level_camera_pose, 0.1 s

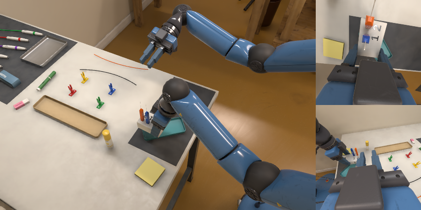R -57 600 672, -59 33 -74, -80 -13 58, 22. L -16 753 506, -22 97 13, 52 0 86, 59. Camera 1683, -2 78 62, 100 3 0
R486650418441533426420487558022 L496688376478597513552500586059

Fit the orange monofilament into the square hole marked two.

L500689380474596507527500596050
